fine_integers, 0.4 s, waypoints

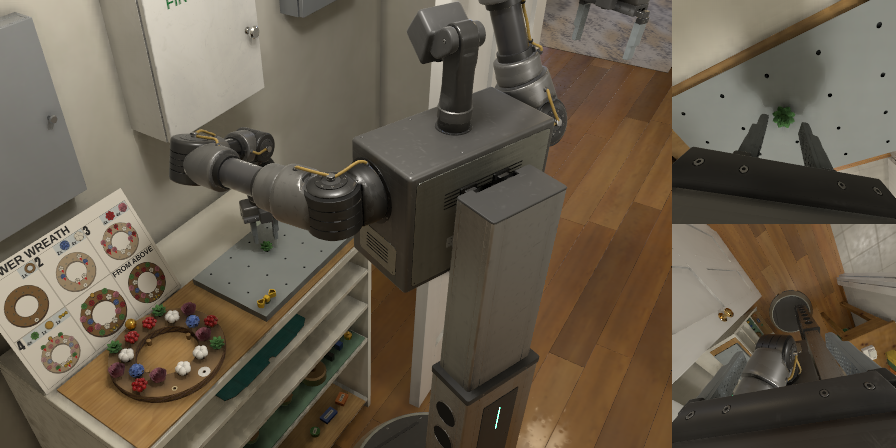R 30 -372 1486, 2 11 -99, -100 -7 -3, 110. L 529 193 918, 0 0 -100, -24 -97 0, 43. Base. Camera -735 764 2031, 67 -42 -62, -55 -83 -3
3010,-37213,148619,-22299,20809,910,11000,52905,19329,91809,-31134,3860,70,4317,0,0,0

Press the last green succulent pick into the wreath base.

2966,-37224,148618,-22297,20804,909,11000,52985,19369,90240,-31140,3873,37,4317,-4,2,1
